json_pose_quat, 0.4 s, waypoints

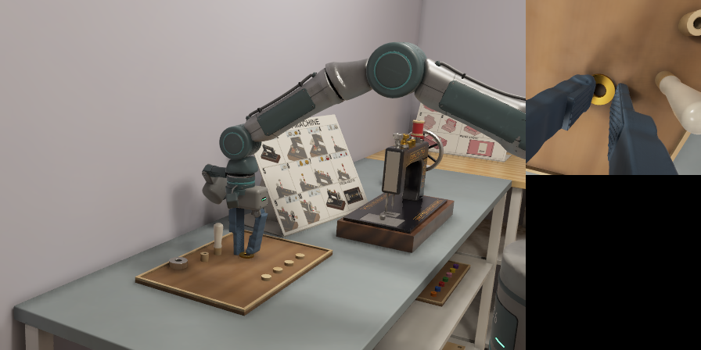R 699 -198 21, -5 2 -100, 91 -40 -6, 20. Base. Camera 514 1173 521, 10 -97 -23, -99 -12 5
{"arm": {"position": [0.699, -0.198, 0.021], "rotation": [0.024, -0.837, -0.547, 0.014], "gripper": 0.020}, "base": [0.000, 0.000, 0.000]}

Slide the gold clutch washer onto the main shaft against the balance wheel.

{"arm": {"position": [0.669, -0.186, 0.021], "rotation": [0.025, -0.837, -0.547, 0.016]}}
